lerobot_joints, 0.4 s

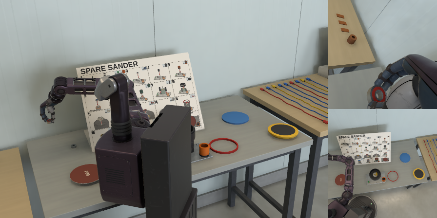R joints 111 60 -101 91 76 -69 43, 577 -318 204, 0 0 -100, 98 -18 0, 23, tips 13 20 104, 20 55 105, 6 56 105, -8 35 47, -18 35 43. Torso joints 596. Base. Camera -444 975 952, 31 -86 -42, -95 -32 -4
{"j1.pos": 111.2, "j2.pos": 60.2, "j3.pos": -101.0, "j4.pos": 90.7, "j5.pos": 75.7, "j6.pos": -69.4, "j7.pos": 43.3, "grip.pos": 29, "thumb_x.pos": 13.2, "thumb_y.pos": 19.7, "thumb_z.pos": 104.4, "index_x.pos": 20.1, "index_y.pos": 55.1, "index_z.pos": 105.1, "middle_x.pos": 5.7, "middle_y.pos": 56.5, "middle_z.pos": 105.0, "ring_x.pos": -8.1, "ring_y.pos": 35.2, "ring_z.pos": 47.0, "little_x.pos": -18.3, "little_y.pos": 34.9, "little_z.pos": 42.8, "t1.pos": 596.4, "forward.pos": 0.0, "left.pos": 0.0, "turn_left.pos": 0.0}

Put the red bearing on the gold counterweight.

{"j1.pos": 111.2, "j2.pos": 60.4, "j3.pos": -101.0, "j4.pos": 90.9, "j5.pos": 75.6, "j6.pos": -69.4, "j7.pos": 43.3, "grip.pos": 11, "thumb_x.pos": 13.9, "thumb_y.pos": 33.4, "thumb_z.pos": 100.8, "index_x.pos": 19.0, "index_y.pos": 48.3, "index_z.pos": 103.2, "middle_x.pos": 5.2, "middle_y.pos": 49.4, "middle_z.pos": 102.9, "ring_x.pos": -8.2, "ring_y.pos": 34.9, "ring_z.pos": 47.2, "little_x.pos": -18.0, "little_y.pos": 34.9, "little_z.pos": 42.8, "t1.pos": 596.5, "forward.pos": -91.7, "left.pos": -8.3, "turn_left.pos": -6.4}
